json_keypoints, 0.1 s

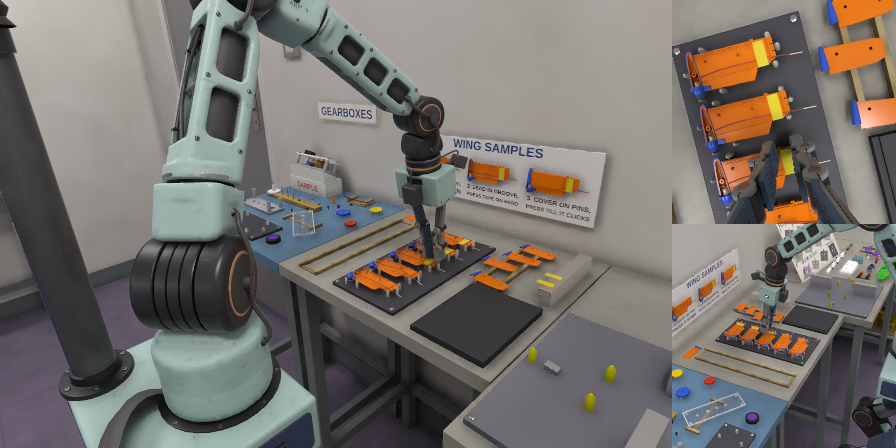R 524 43 35, 18 0 -98, 0 -100 0, 17. Base. Camera -116 -423 423, 59 71 -38, 75 -66 -7
{"arm": {"points": [503.1, 43.1, 152.9, 524.0, 61.6, 34.8, 524.1, 25.1, 34.7]}, "base": [0.0, 0.0, 0.000]}

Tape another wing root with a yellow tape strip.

{"arm": {"points": [501.0, 43.1, 157.9, 522.0, 61.6, 39.8, 522.1, 24.9, 39.7]}}
